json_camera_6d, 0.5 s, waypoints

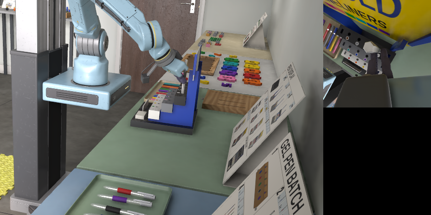R 63 -95 1322, 53 64 56, 48 32 -82, 8. Base. Camera 494, 9 -94 -31
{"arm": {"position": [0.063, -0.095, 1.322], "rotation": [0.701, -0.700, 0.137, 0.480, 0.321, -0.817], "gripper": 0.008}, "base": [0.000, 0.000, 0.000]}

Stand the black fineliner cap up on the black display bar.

{"arm": {"position": [0.063, -0.094, 1.322], "rotation": [0.702, -0.699, 0.138, 0.480, 0.322, -0.816], "gripper": 0.019}, "base": [0.000, 0.000, 0.000]}
